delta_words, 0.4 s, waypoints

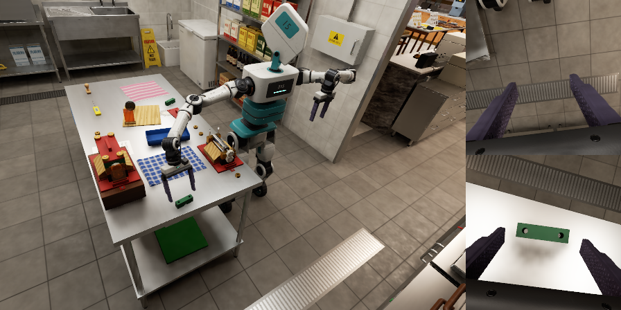R -150 944 829, 22 94 -26, -77 0 -64, 116. L 580 739 1318, 0 100 0, 83 0 55, 80. Base. Camera 1005, 6 63 77, 99 -10 0

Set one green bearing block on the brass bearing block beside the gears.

R right 9 down 37 near 8 tipaway 0 L right 0 B500500500
